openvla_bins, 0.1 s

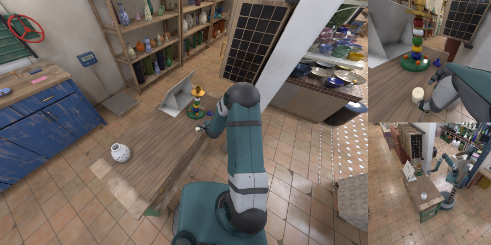R 128 41 940, -43 34 84, 51 -67 53, 31, tips 15 15 124, 15 78 126, 6 43 74. Base. Head 7 52. Camera 847, 0 -62 -79

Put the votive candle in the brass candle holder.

128 128 128 128 128 128 84 128 128 128 128 128 128 128 128 128 128 128 128 128 128
